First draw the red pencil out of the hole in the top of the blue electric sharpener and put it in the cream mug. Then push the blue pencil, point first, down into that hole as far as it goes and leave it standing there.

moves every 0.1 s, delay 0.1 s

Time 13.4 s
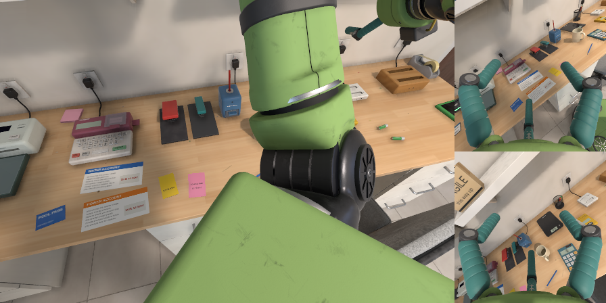C555 R568542371501538593600499499102e503493325 L402573265523525594597486480102e418607168

hold
R498503504500499500497
R495507509499498500493
R490516519498496500500
R485524527498495499495
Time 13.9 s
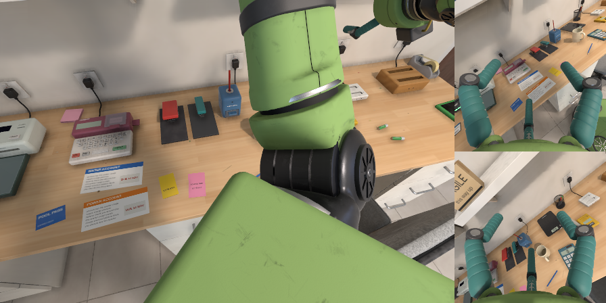C555 R567543373500538592600499500095e503493326 L402573265523525594597486480102e418607169

R477533533498493499500
R470539534497492499495
R464544531497492499500
R460546527497492499494e488517512
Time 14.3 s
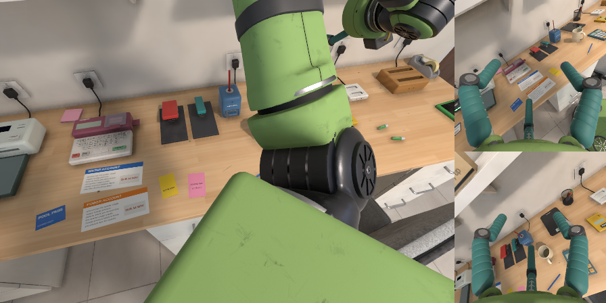C555 R559554384493541591600499509085e501498331 L402573264523525594597487480102e418607168

R458547523497492500500
R455547519497491500495
R456547518496491499500
R456547520496491499494e487522511
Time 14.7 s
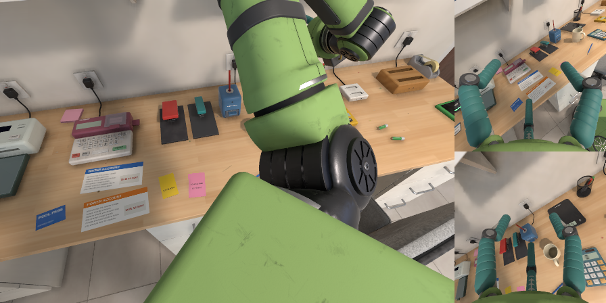C555 R544571392484544588598499519074e497505335 L402573265523525594597487480102e418607168

R458547524496491499500e490522512
R459547527496491499495e492523512
R461546528497491499500
R461546529497491499495
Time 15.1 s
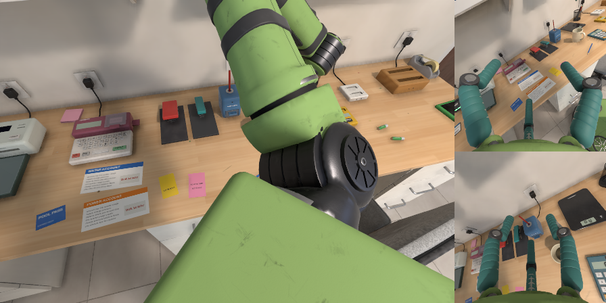C555 R529588401475548584596498530062e493513340 L402573264523525594597486480102e418607168

R461546529497491500500
R461546530496491499496e497530513
R463543528496491499500
R467539525497492499500
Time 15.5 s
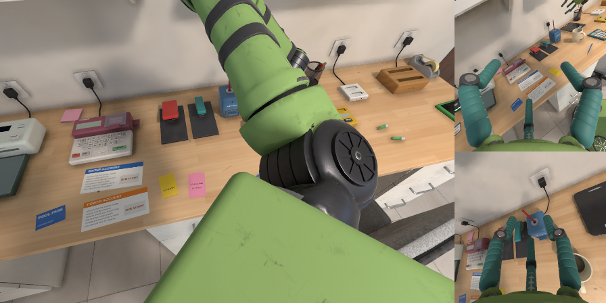C555 R515604412466552579592499540053e491524344 L402573264523525594597486480102e418607168

R474531519497494499500
R481523514498496500500
R489513509499497500500
R496506504500499500497
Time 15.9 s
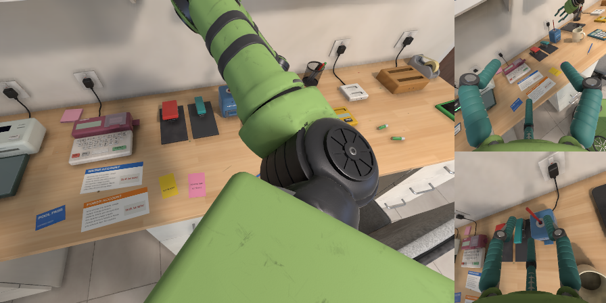C555 R506615418461554574588500547053e490532347 L402573264523525594597486480102e418607168

R499501501
hold
hold
hold
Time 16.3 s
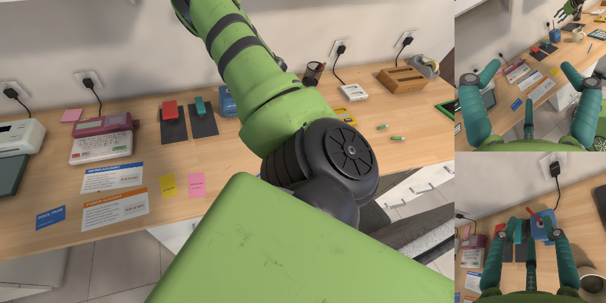C555 R506616419460554574588500547050e490534348 L402573265523525594597486480102e418607168

hold
R498503505
R495507509e503506503
R492513516e504509504
R490516521
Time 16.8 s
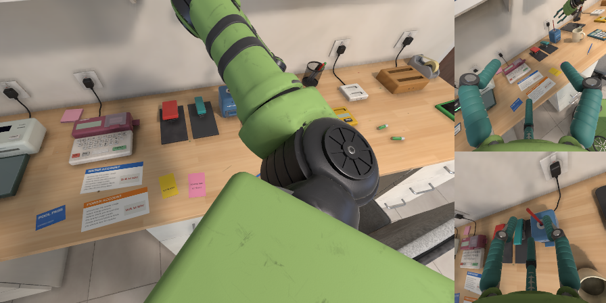C555 R505617420460554574588500547050e490535348 L402573265523525594597486480102e418607169

R488518524
R488518523
R490514519
R493510513
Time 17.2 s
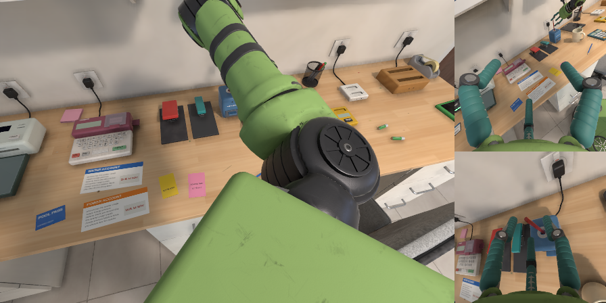C555 R501623428460554574588500547050e491541350 L402573264523525594597486480102e418607168

R497505507
hold
hold
R500500500500500500460
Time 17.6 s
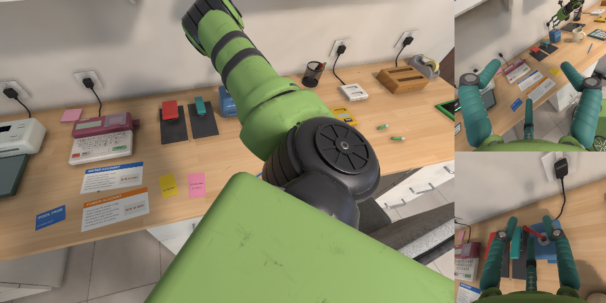C555 R499625431460554574588500547050e492544351 L402573264523525594597487480102e418607168

R500500500500500500460
R500500500500500500460
R500500500500500500473
hold
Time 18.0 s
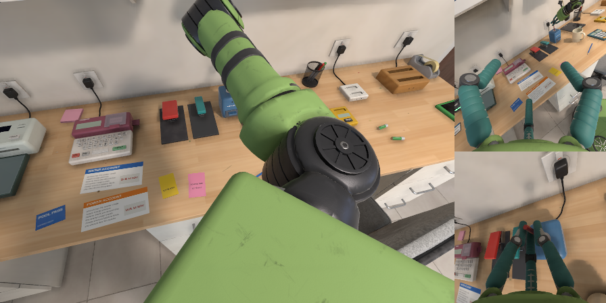C555 R499625431460554574588500547012e492544351 L402573265523525594597486480102e418607168

hold
hold
hold
R500493501
R500485501
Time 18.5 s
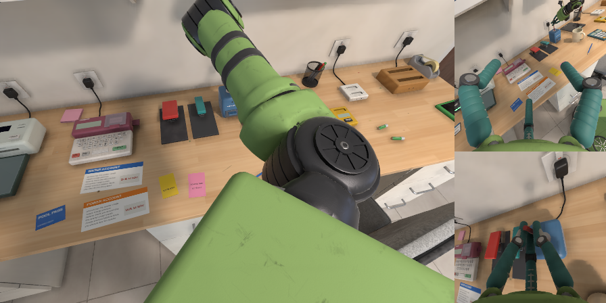C555 R499625431460554574588500547011e492544351 L402573265523525594597486480102e418607168

R500475502e499479496
R500468501e500473495
R501463500
R504462497500500500500
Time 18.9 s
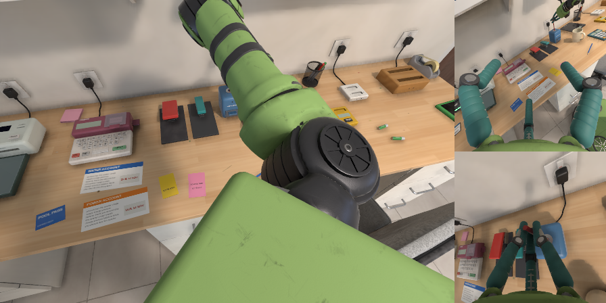C555 R499618432461554574588500547011e491538349 L402573265523525594597486480102e418607168

R514469486499503500500
R525479473498506500500e499473490
R534490461497508501500e501477492
R539498456496509502500e505482495
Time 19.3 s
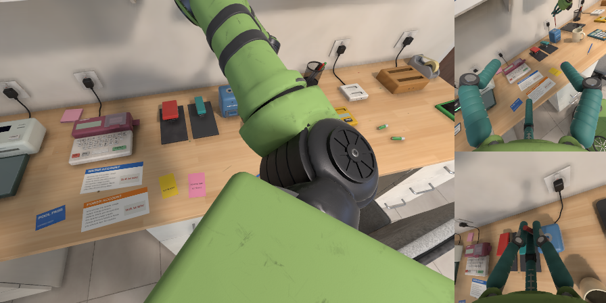C555 R503607428463555575590500544011e490528346 L402573265523525594597486480102e418607168

R542503454496510502500e506488498
R542505454496510501500e508492500
R542505454496510501500e510494502
R541506455496510501500e512497504
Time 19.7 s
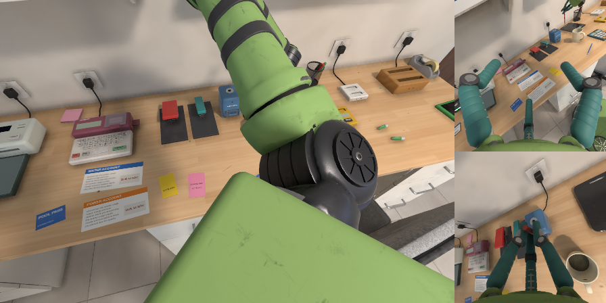C555 R517607412471558576594504533011e492523345 L402573265523525594597486480102e418607168

R536510460497508501500e515502507
R530515467498506501500
R521516477
R514514485
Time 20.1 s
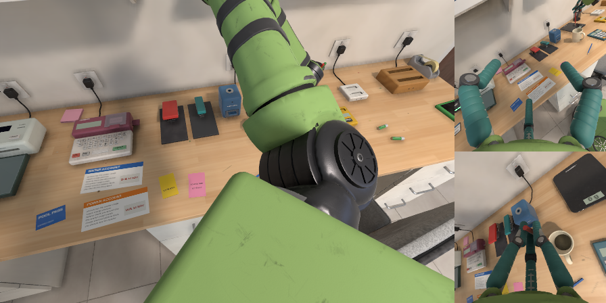C555 R530609398478560577597506523011e497523347 L402573265523525594597486480102e418607169

R507508493
hold
hold
hold
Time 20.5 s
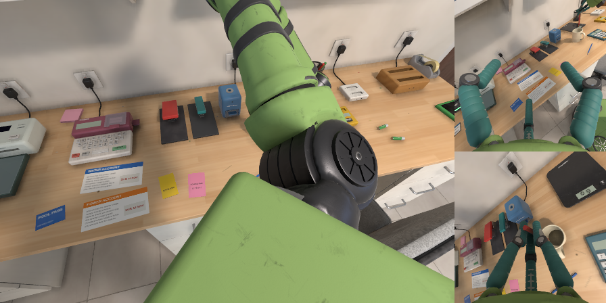C555 R534613393479560577597506522011e500526349 L402573264523525594597486480102e418607168

hold
R500508500
R500517500
R500530500
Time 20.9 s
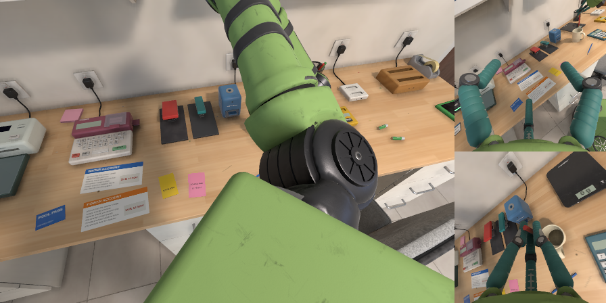C555 R534614393479561577597506522011e500526349 L402573265523525594597486480102e418607168

R501540500e516527513
R501546500e518532513
R501547500e520533512
R500541500
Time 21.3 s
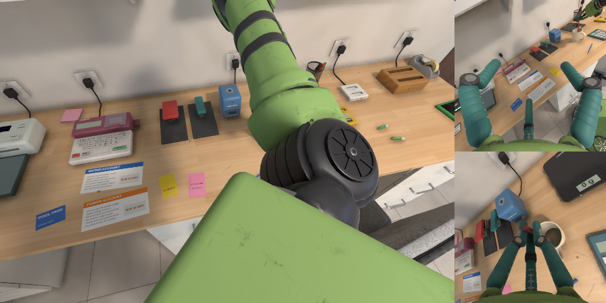C555 R534628394479560577597506522011e505535353 L402573264523525594597486480102e418607168

R500532500
R500523499
R500516499499500500519
R500509499
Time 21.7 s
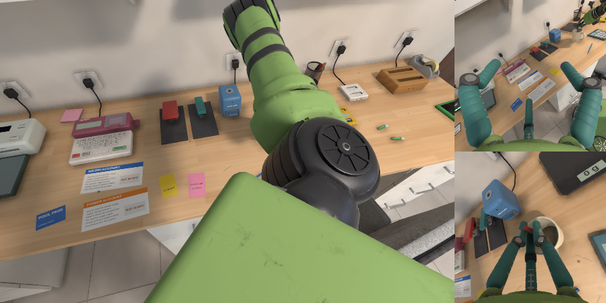C555 R534639394479560577597506522012e509545356 L402574264523525594597486480102e418607168

R500505500
hold
hold
hold
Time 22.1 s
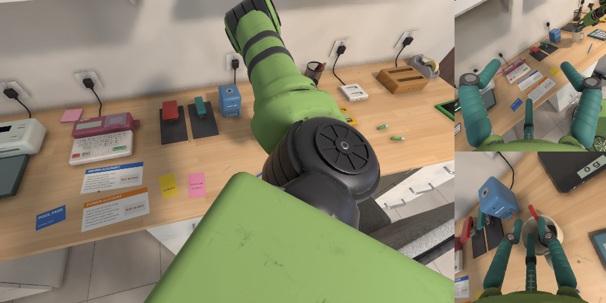C555 R534641394479561576597506522031e510547356 L402574265523525594597486480102e418607168

hold
hold
R501492496500500499503
R502484491499499499506
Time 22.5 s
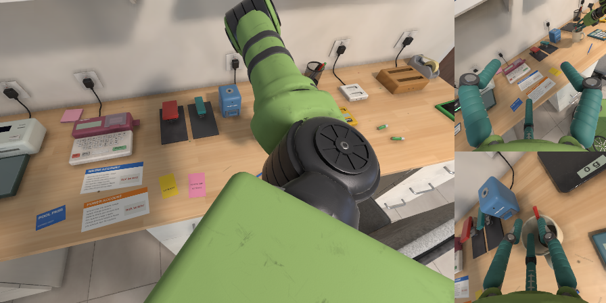C555 R534641394479561576597506522031e510547356 L402574265523525594597486480102e418607168

R504472483498497497500e491479496
R505467477496494496500
R504474474493490493500
R503488474490487491500
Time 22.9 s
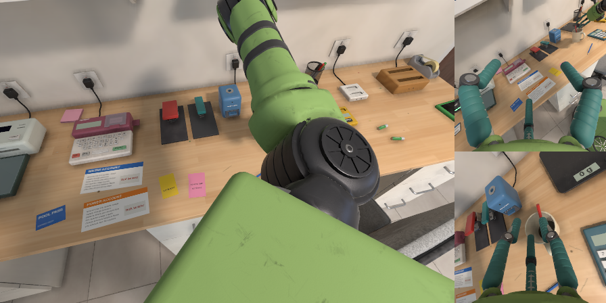C555 R536632387478564573596503526037e507541355 L402574265523525594597486480102e418607168

R502502476488485489500
R502508478487484489503
R501509478487484488500
R501509478487484489500
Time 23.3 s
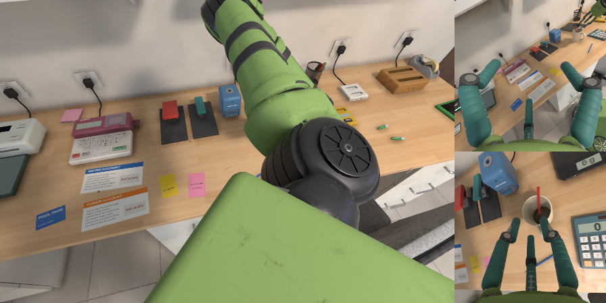C555 R536632379475577559590496543040e500540353 L402573264523525594597486480102e418607168

R501509477488484488500e484507495
R502509478488484488500
R501509478488484488500
R502509478487485489503
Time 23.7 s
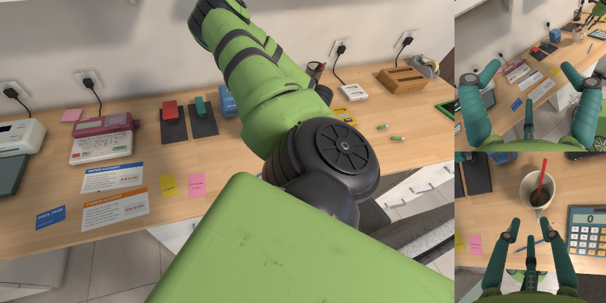C555 R537635371477588542579492561039e494543351 L402573265523525594597487480102e418607168

R501510478487485489500
R502513478487484488500
R502519479487484488500
R502526480488484488500
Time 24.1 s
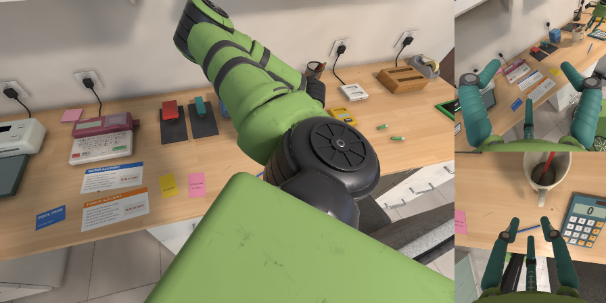C555 R537638363484596523565492576042e487547349 L402573265523525594597487480102e418607168

R501533482488484489500
R502539483488485489500e488531491
R502542486489487490500
R502542490492490492500e491536489
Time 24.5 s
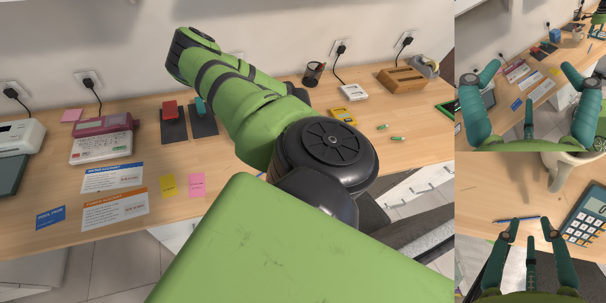C555 R538650357494600507548497588042e482557346 L402573264523525594597486480102e418607168

R501535494495493495500e492538487
R500526497e493536486
R500514499e495523490
R500506499
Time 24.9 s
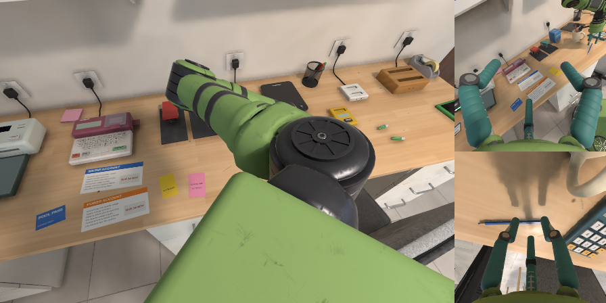C555 R538662354500600500541500591043e479569341 L402573264523525594597486480102e418607168

hold
R500500500
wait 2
R499504500e499506497
R499508500e499511495
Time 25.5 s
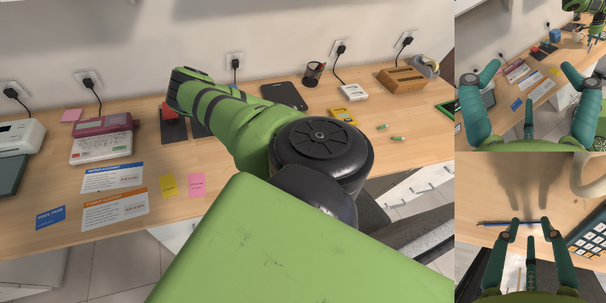C555 R538663354500600500541500591043e479572340 L402573265523525594597486480102e418607168

R499511500e498515493
R500510500500501500500e499515493
R500507500
hold
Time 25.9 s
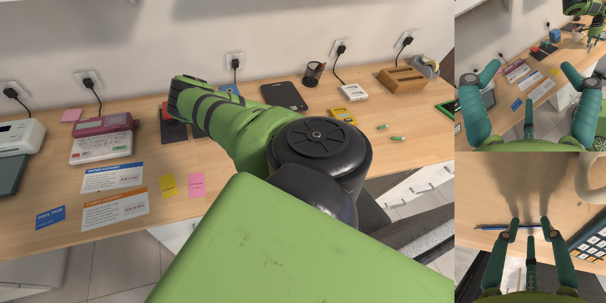C555 R538666354500600500541500591042e478576338 L402573265523525594597486480102e418607168

hold
R500500500500500500460
R500500500500500500460
R500500500500500500460
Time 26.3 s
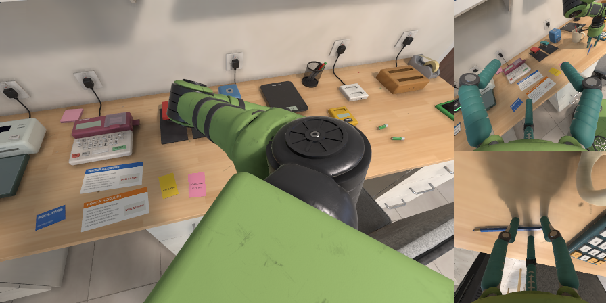C555 R538667354500600500542500591040e478578338 L402573265523525594597487480102e418607168

hold
hold
hold
hold
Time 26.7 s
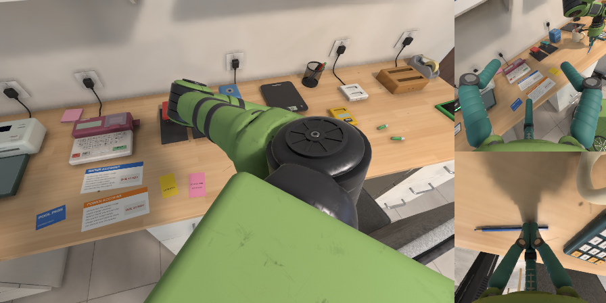C555 R538667355500600500542500591002e478578338 L402573265523525594597486480102e418607169

hold
R501501501500500500531
hold
hold
hold
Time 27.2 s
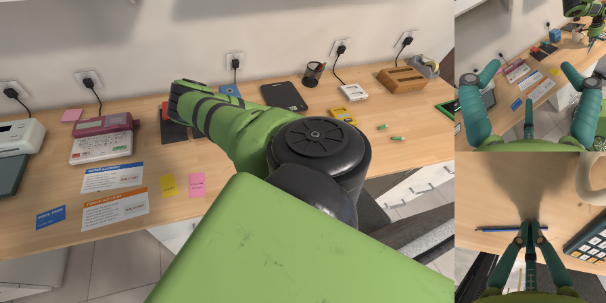C555 R538666355500600500542500591019e478577338 L402573265523525594597486480102e418607169

R500501500
hold
R500501499
R502503499500501500500e499507496
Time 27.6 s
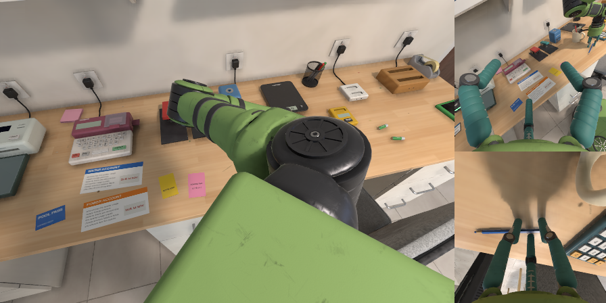C555 R538667354500600500542500591033e478578338 L402573265523525594597486480102e418607168

R503504499e499509495
hold
hold
hold
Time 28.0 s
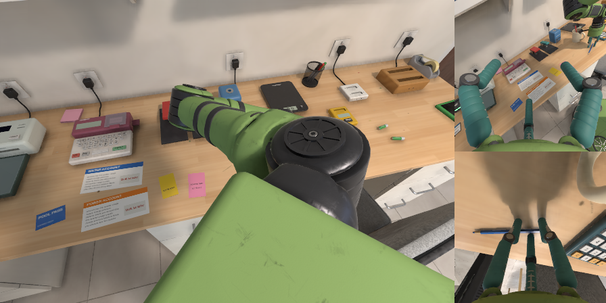C555 R539668354500600500542500591033e478580337 L402573265523525594597487480102e418607168

R500501500500500500467
hold
hold
hold
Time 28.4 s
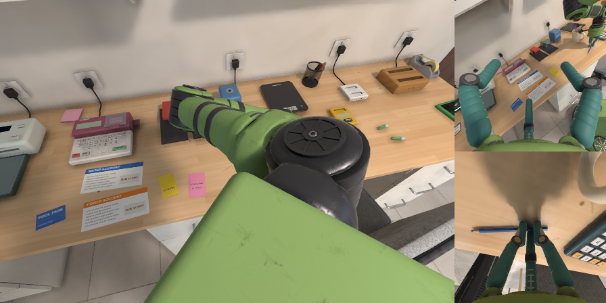C555 R539668354500600500542500591013e478580337 L402573265523525594597486480102e418607168

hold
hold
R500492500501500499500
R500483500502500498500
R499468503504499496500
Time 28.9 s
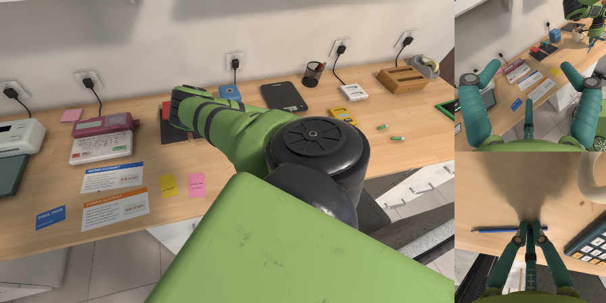C555 R539668354500600500542500591013e478580336 L402573265523525594597486480102e418607168

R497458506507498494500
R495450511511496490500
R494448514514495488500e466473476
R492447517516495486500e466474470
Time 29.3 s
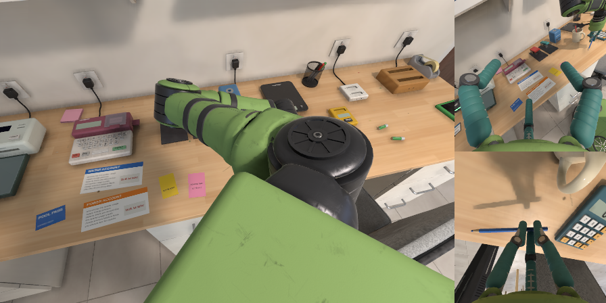C555 R538654356507599508540490591015e471573333 L402573265523525594597487480102e418607168

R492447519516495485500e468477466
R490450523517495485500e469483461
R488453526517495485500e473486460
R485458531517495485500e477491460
